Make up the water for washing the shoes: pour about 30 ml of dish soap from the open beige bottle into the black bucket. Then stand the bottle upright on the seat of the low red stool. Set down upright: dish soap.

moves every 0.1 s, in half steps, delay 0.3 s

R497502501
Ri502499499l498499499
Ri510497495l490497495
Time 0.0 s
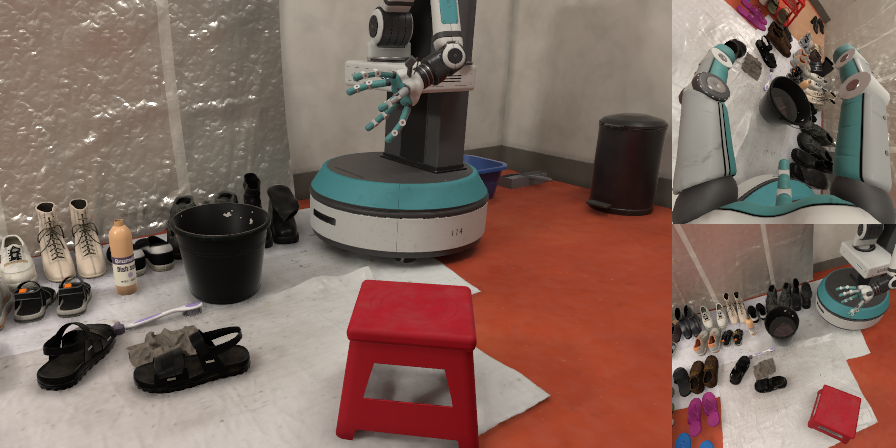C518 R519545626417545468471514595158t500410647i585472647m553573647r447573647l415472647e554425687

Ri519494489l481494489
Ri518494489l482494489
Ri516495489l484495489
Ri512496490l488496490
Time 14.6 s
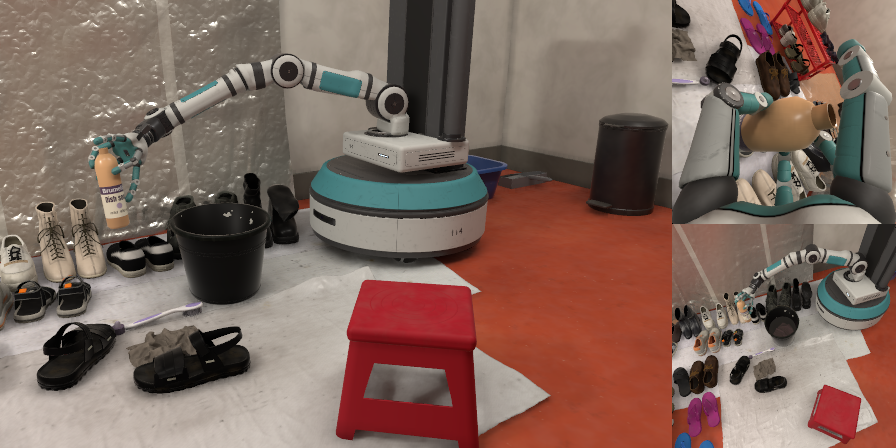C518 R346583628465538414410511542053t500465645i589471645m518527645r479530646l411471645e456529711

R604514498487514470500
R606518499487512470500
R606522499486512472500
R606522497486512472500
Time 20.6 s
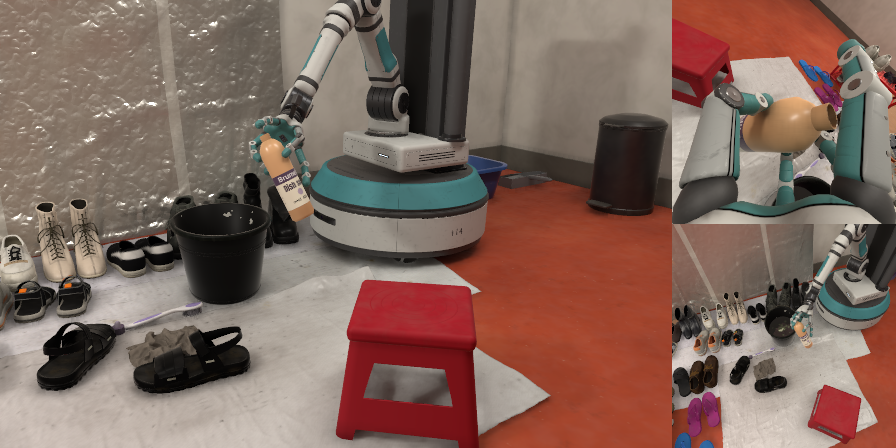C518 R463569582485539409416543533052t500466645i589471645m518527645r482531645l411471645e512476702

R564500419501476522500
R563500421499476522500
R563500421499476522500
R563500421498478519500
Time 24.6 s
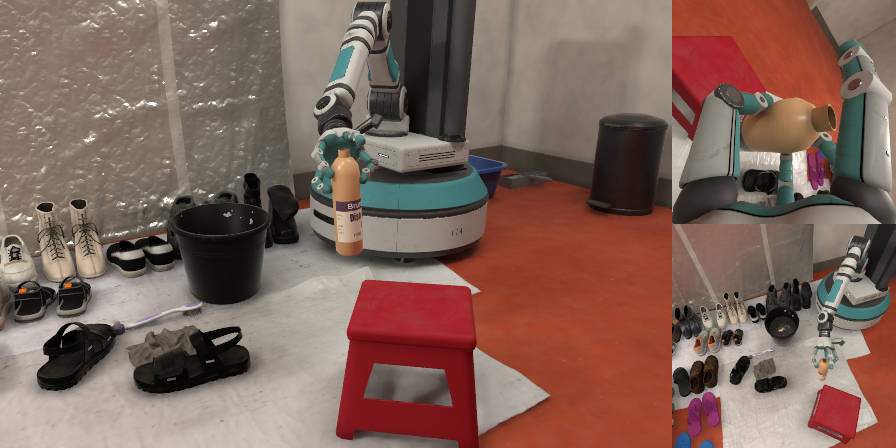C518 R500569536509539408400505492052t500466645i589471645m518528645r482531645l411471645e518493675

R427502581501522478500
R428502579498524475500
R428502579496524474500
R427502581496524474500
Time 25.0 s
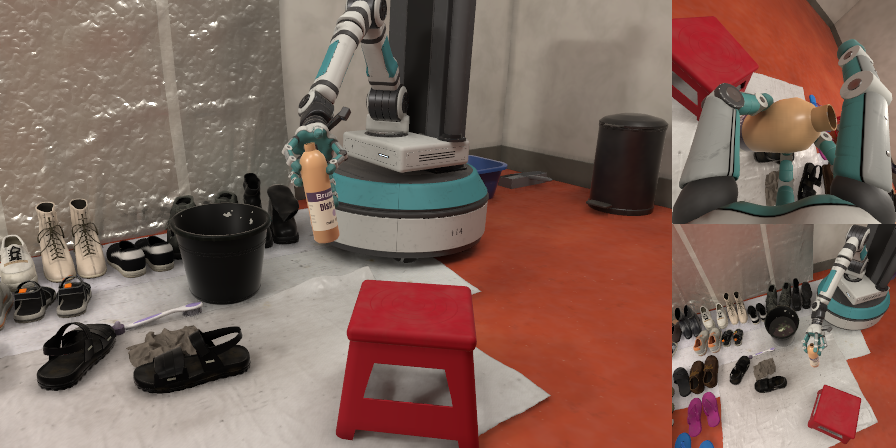C518 R483569554499539408402518509052t500466645i589471645m518527645r483531645l411471645e515485685

R427502581494524473500
R428502579492526473500
R428502578492526473500r511476489
R431504577491524472500
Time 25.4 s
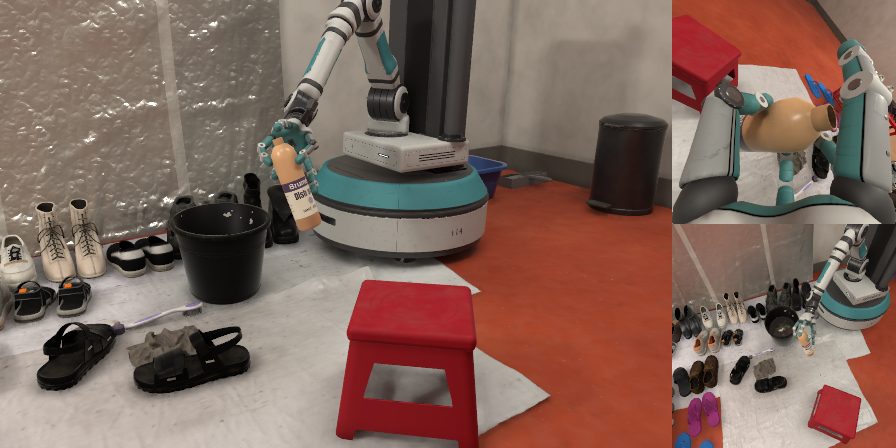C518 R467569572490538408411537525052t500466645i589471645m518527645r483531645l411471645e512480694

R432506575488524473500
R433512573488524473500
R436522570485522474500
R437532568484522473500
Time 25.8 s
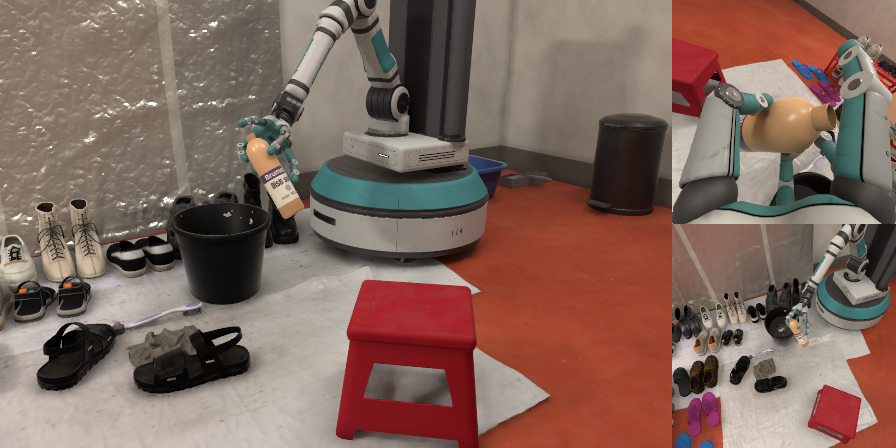C518 R451569590480534408427557537052t500466645i589471645m518527645r483531645l411471645e509478702

R440542565484522473500
R444546563481520474500
R447554560478520475500
R450558554478520475500
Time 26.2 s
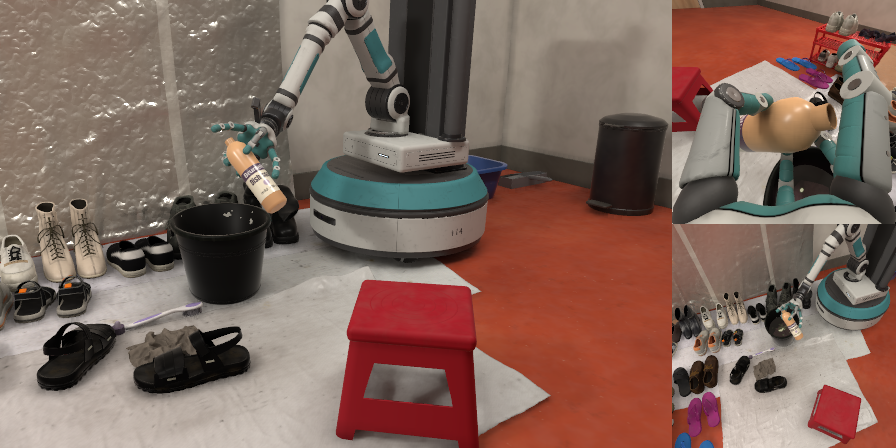C518 R437574606470529409447574541052t500466645i589471645m518527645r483531645l411471645e503479705

R464554537476516474500
R485544513475512473500m488480490r509475489
R499538497475508473500
R503532493476504476500
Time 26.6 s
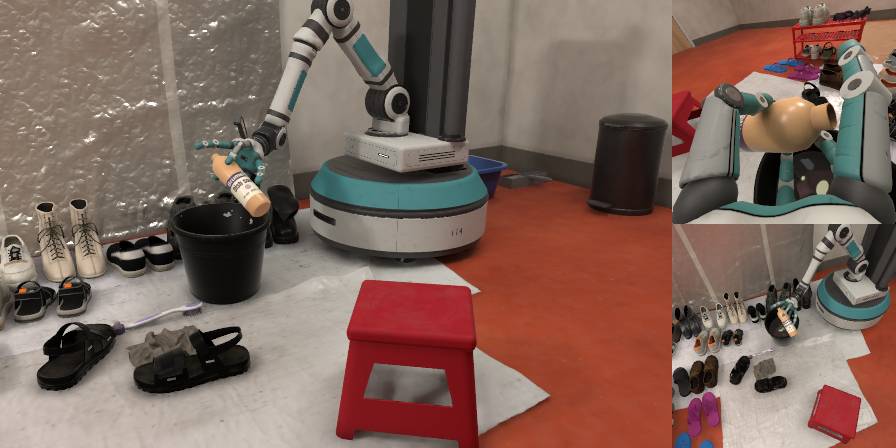C518 R425585618462521410468589534052t500466645i589471645m519527645r484531645l411471645e491485704

R502528495478502480500
R499522497481502483500
R498514499488502488500
hold
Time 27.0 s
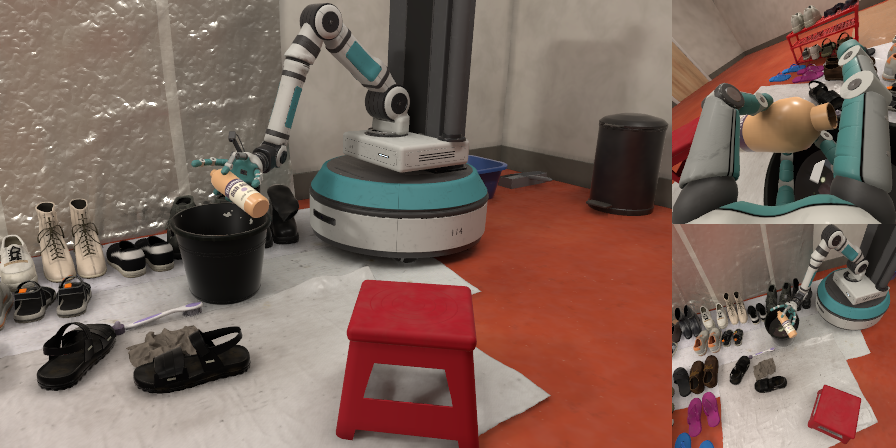C518 R425593618460512409487598518052t500466645i589471645m519527645r483531645l411471645e484494699

Rm487480490r511476489
hold
hold
hold
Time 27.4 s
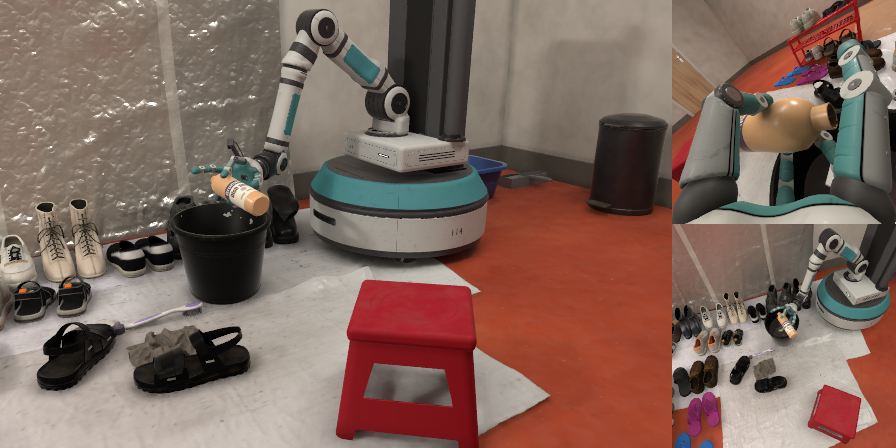C518 R425595618460508409494599511052t500466645i589471645m518527645r483531645l411471645e481498697

R501508498494502493500
R502512496490502489500
R501512498487502490500
R498508499489500491500
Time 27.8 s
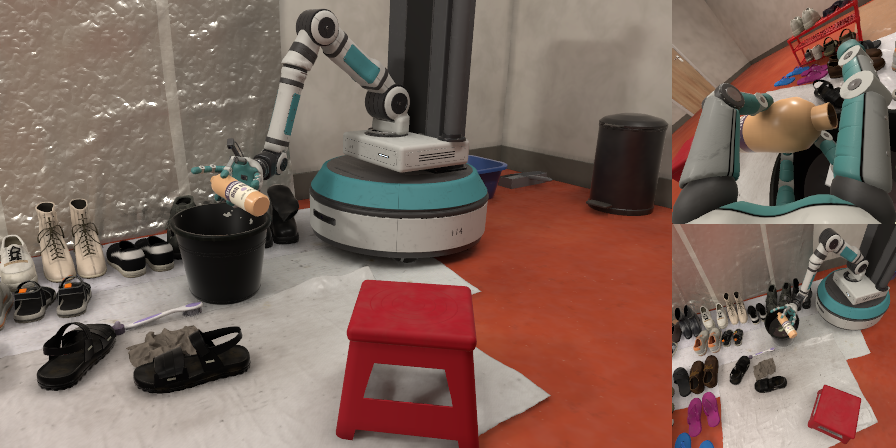C518 R425595618460508409494599511052t500466645i589471645m519527645r484531645l411471645e481498697

R498508499492500492500
R498506499495500496500
R500506500497500497500
hold
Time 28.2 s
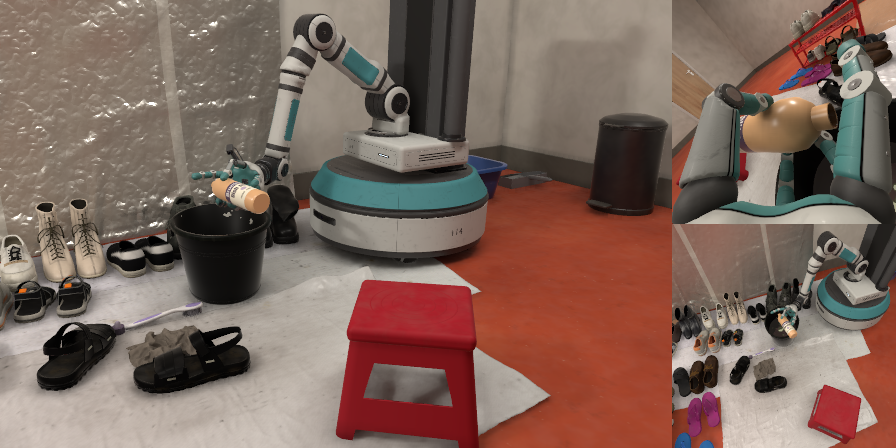C518 R425596617460504409502600503052t500466645i589471645m519527645r484531645l411471645e479501696

R500502500
hold
hold
hold
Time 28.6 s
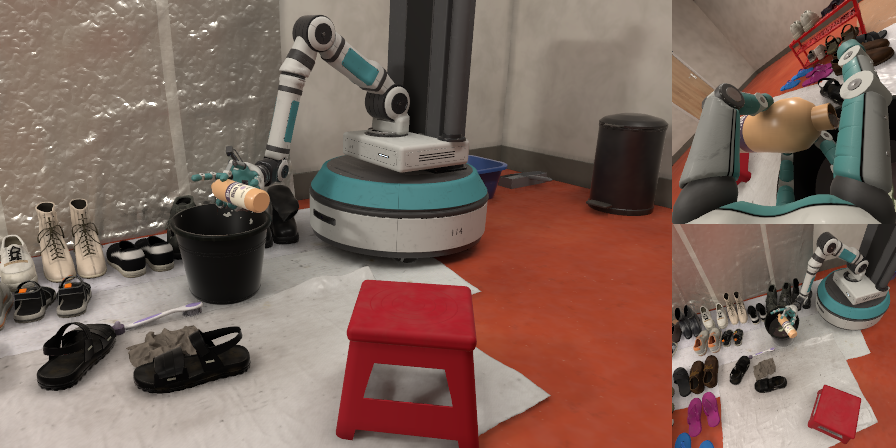C518 R426597617459503409503600502052t500466645i589471645m518527645r484531645l411471645e479502695

hold
hold
R498504499498500499500
R498504499496500498500
